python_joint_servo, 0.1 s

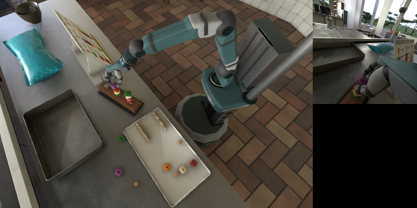R joints 3 18 89 29 39, 700 -1 153, 24 37 -90, 84 -55 0, 17, tips 15 24 124, 16 68 125, 6 45 63. Torso joints 504. Camera 583 477 810, -9 -43 -90, -97 23 -1
arm.servo_j([0.054, 0.308, 1.555, 0.508, 0.680])
arm.gripper.move(0.017)
arm.move_thumb(0.015, 0.024, 0.124)
arm.move_index(0.016, 0.068, 0.125)
arm.move_middle(0.006, 0.045, 0.063)
torso.move(0.504)

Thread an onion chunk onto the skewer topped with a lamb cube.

arm.servo_j([0.054, 0.309, 1.555, 0.506, 0.679])
arm.gripper.move(0.002)
arm.move_thumb(0.016, 0.033, 0.122)
arm.move_index(0.017, 0.058, 0.123)
arm.move_middle(0.006, 0.044, 0.063)
